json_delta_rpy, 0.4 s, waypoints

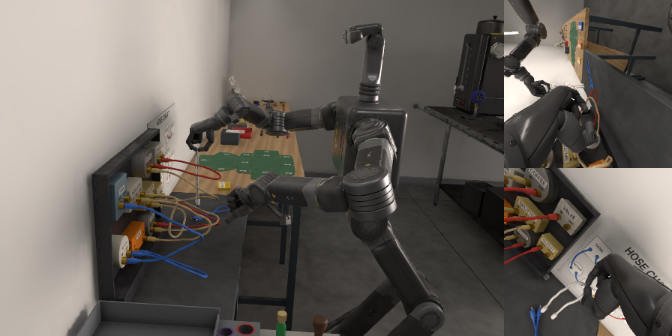R 558 -123 1079, 24 1 -97, 94 24 23, 0, tips 16 37 107, 19 51 108, 7 45 63, -10 43 56, -22 42 50. L 410 215 973, 71 -12 -70, 17 99 0, 10, tips 17 -29 106, 18 -65 108, 7 -44 74, -10 -40 66, -21 -39 60. Base. Camera 309 1445 1513, 3 -96 -29, -100 -4 4

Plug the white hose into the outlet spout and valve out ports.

{"right": {"position": {"x": 29.7, "y": 75.4, "z": -23.8}, "rotation": {"roll": 7.5, "pitch": -2.4, "yaw": 3.6}, "thumb": {"thumb_x": 3.1, "thumb_y": 16.6, "thumb_z": -10.4}, "index": {"index_x": 3.2, "index_y": -14.5, "index_z": -10.4}, "middle": {"middle_x": -0.1, "middle_y": -1.0, "middle_z": 1.4}, "ring": {"ring_x": -0.1, "ring_y": 0.2, "ring_z": 0.0}, "little": {"little_x": 0.3, "little_y": 0.0, "little_z": -0.1}}, "left": {"position": {"x": 0.2, "y": 0.4, "z": -0.3}, "rotation": {"roll": 0.0, "pitch": 0.0, "yaw": 0.4}, "thumb": {"thumb_x": 0.0, "thumb_y": 0.2, "thumb_z": 0.1}, "index": {"index_x": -0.4, "index_y": 0.2, "index_z": -0.2}, "middle": {"middle_x": 0.0, "middle_y": -0.3, "middle_z": -1.0}, "ring": {"ring_x": -0.1, "ring_y": 0.6, "ring_z": 0.0}, "little": {"little_x": 0.2, "little_y": -0.1, "little_z": 0.1}}, "base": {"forward": -0.1, "left": 0.8, "turn_left": 0.0}}
